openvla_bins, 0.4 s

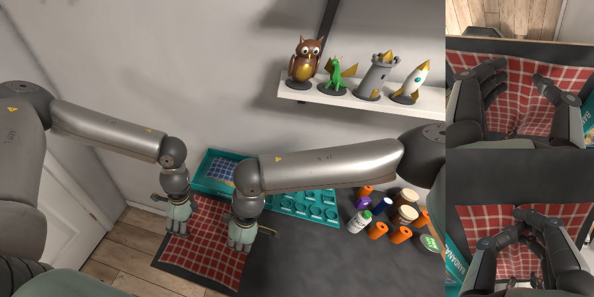R 56 287 597, 0 73 68, -30 65 -70, 0, tips 0 0 141, 23 -1 143, 0 11 148, -23 -2 143. L -126 249 647, -1 75 67, 31 -63 71, 39, tips 0 29 145, 23 -28 147, 0 -27 147, -23 -27 147. Base. Camera 650, 0 -72 -69

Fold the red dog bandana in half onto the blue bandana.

128 128 128 128 128 128 0 128 128 128 128 127 128 128 127 128 128 127 128 128 129 129 128 128 128 79 128 128 128 128 128 128 128 128 128 128 128 128 128 128 128
